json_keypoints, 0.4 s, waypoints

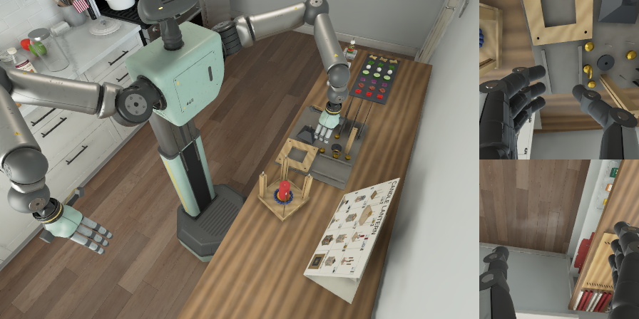R 202 -593 423, 1 0 -100, 91 41 1, 126, tips 0 -75 145, 23 74 147, 0 74 147, -23 74 147. L 520 324 227, 0 -1 -100, 2 100 -1, 33, tips 0 26 145, 23 -25 146, 0 -25 147, -23 -25 146. Base. Camera 792 -538 1188, -41 45 -80, 78 62 -6
{"right": {"points": [200.9, -593.2, 543.0, 135.0, -623.0, 422.6, 268.4, -563.3, 423.5], "thumb": [0.0, -75.3, 145.1], "index": [23.0, 73.7, 146.7], "middle": [0.0, 73.7, 146.7], "ring": [-23.0, 73.7, 146.7]}, "left": {"points": [520.1, 324.9, 347.3, 520.5, 350.3, 227.0, 519.5, 297.0, 227.6], "thumb": [0.0, 26.2, 144.6], "index": [23.0, -25.2, 146.4], "middle": [0.0, -24.8, 146.5], "ring": [-23.0, -24.8, 146.2]}, "base": [0.0, 0.0, 0.000]}

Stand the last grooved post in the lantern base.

{"right": {"points": [201.4, -592.5, 543.2, 135.5, -622.4, 422.8, 268.9, -562.8, 423.6], "middle": [0.0, 73.6, 146.8], "ring": [-23.0, 73.6, 146.8]}, "left": {"points": [592.5, 470.7, 337.1, 589.4, 497.2, 217.0, 597.5, 444.2, 217.1], "thumb": [0.0, 25.5, 144.5], "index": [23.0, -25.3, 146.4], "middle": [0.0, -24.6, 146.4], "ring": [-23.0, -24.9, 146.2]}, "base": [0.0, -0.1, 0.000]}
